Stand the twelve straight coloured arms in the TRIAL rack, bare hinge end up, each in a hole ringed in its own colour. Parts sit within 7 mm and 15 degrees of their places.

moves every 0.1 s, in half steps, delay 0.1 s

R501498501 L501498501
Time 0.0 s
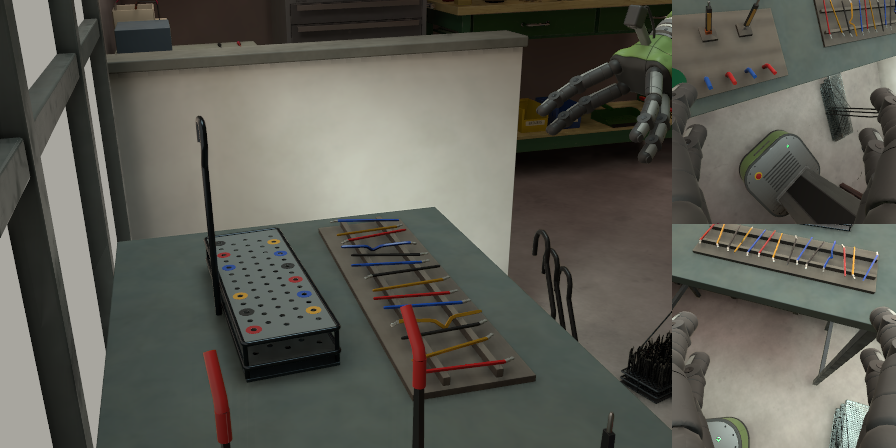C521 R581556473430559460449498586126t518426647i518574647m482574647r482426647e666534435 L580534331458581541509459591126t518574647i518426647m482426647r482574647e661524340

R497500503t500506500i500494500m500494500r500506500
R490498507t500512500i500489500m500489500r500511500
R476498516500504497500t500511500i500489500m500489500r500511500
R461496524501506496500t500509499i500490499m500490499r500510499
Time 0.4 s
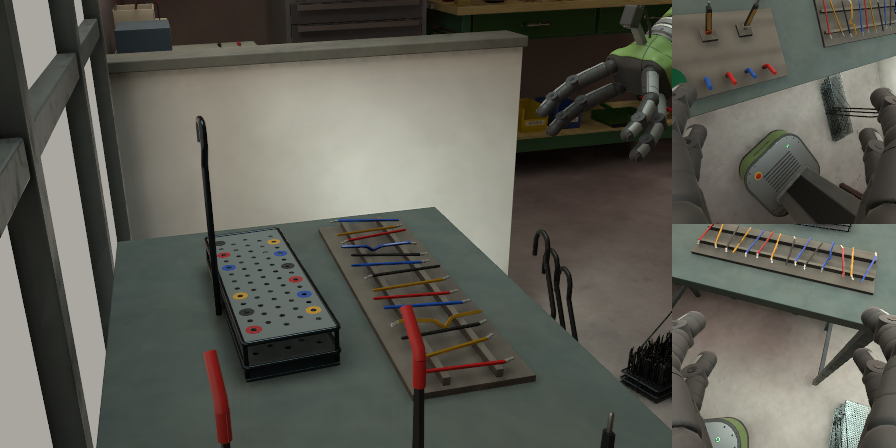C521 R580556474430559460449498586114t518435647i518565647m482565647r482435647e666534436 L580534331458581541509459591126t518574647i518426647m482426647r482574647e661524340

R451494526501506496500t500506500i500489500m500489500r500511500
R447492524501506496500t500505500i500489500m500489500r500511500
R445490520501508496500t500505500i500488500m500488500r500512500
R444488516503508497500t500507500i500489500m500489500r500511500
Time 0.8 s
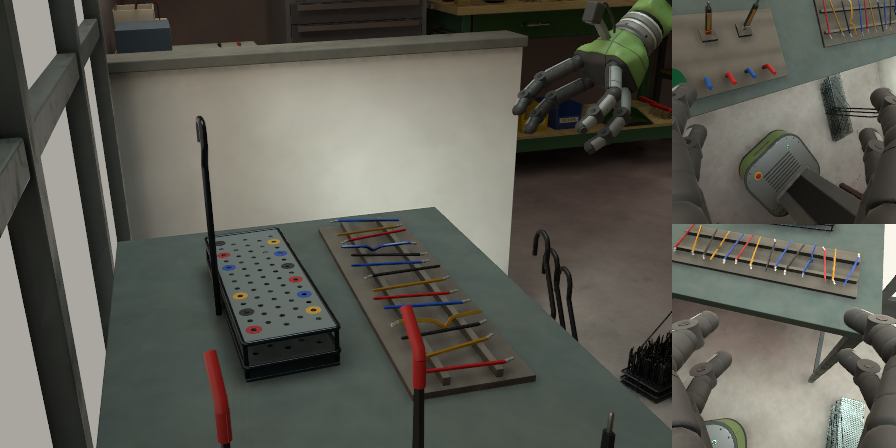C521 R569555479431562464453499588092t518444647i518552647m482552647r482448647e662536444 L580534331458581541509459591126t518574647i518426647m482426647r482574647e661524340

R445486512501508499500t500508500i500489500m500489500r500511500
R445486509501508499500t500508500i500488500m500488500r500512500
R445486503501508499500t500509500i500488500m500488500r500512500
R445486500501508499500t500509500i500488500m500488500r500512500
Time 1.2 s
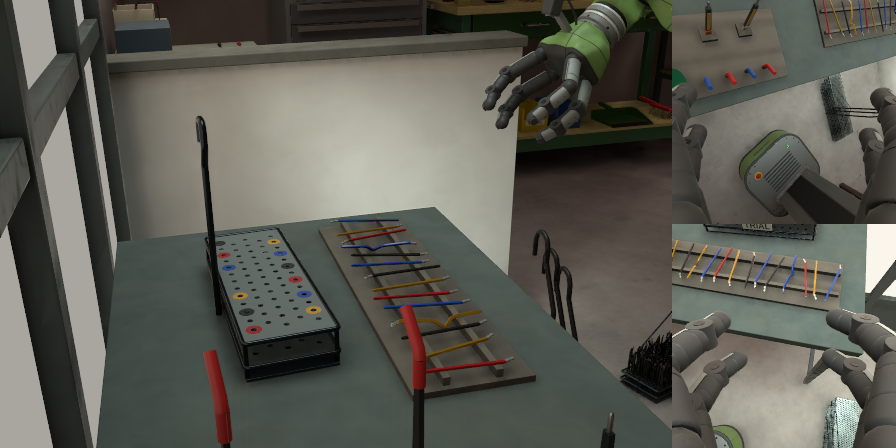C521 R557553481430564468458500591069t518453647i518538647m482538647r482462647e656536452 L580534331458581541509459591126t518574647i518426647m482426647r482574647e661524340

R445488497500508500500t500509500i500488500m500488500r500512500
R446486493500508500500t500511500i500488500m500488500r500512500
R446486488500506500500t500512500i500487500m500487500r500513500
R446486485500506500500t500512500i500487500m500487500r500513500
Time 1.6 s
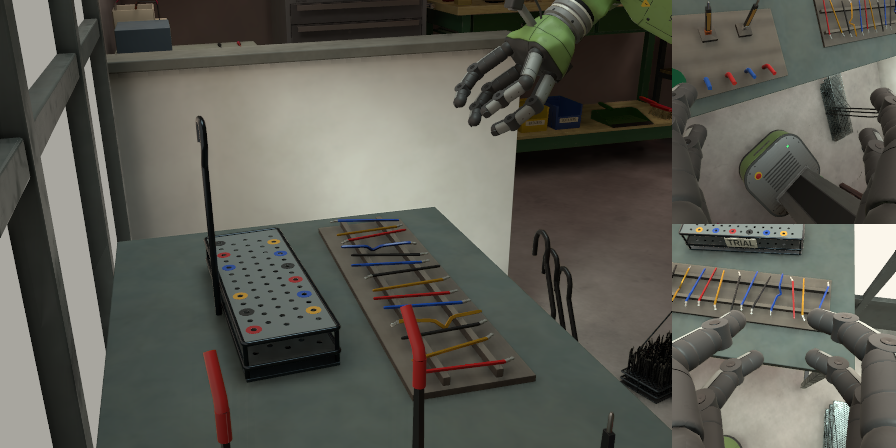C521 R545551480429565472463500593042t518466647i518524647m482524647r482476647e650536456 L580534331458581541509459591126t518574647i518426647m482426647r482574647e661524340

R448486482501506501500t500512500i500494500m500494500r500506500
R450486478500508503500t500513500i500494500m500494500r500506500
R451488473499508501500t500512500
R451488470499506501500t500503498i500491497m500491497r500509497
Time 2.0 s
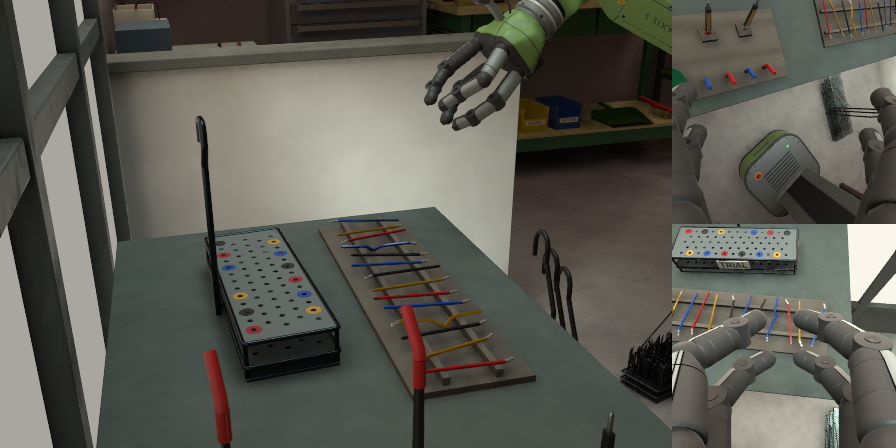C521 R534548476428564475467500594017t518482647i518514647m482514647r482486647e644535459 L580534331458581541509459591126t518574647i518426647m482426647r482574647e661524340

R454488467499506501500t500510495i500482492m500482492r500518492
R458492463499506501500t500502499i500497499m500497499r500503499
R461492460t500507499i500494498m500494498r500506498
R462494459499504501500i500498500m500495498r500505498
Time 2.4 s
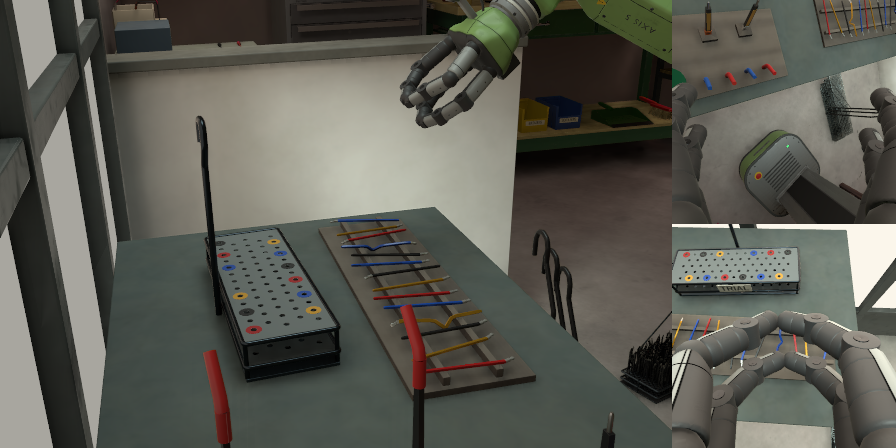C521 R524547469427564477471501596000t518489644i518504644m482507645r482493645e638534459 L580534331458581541509459591126t518574647i518426647m482426647r482574647e661524340

R463494454500506503500t500509497i500490495m500487494r500513494
R466496452t500497502i500508503m500506502r500494502
R470496450499504501500
R473500450
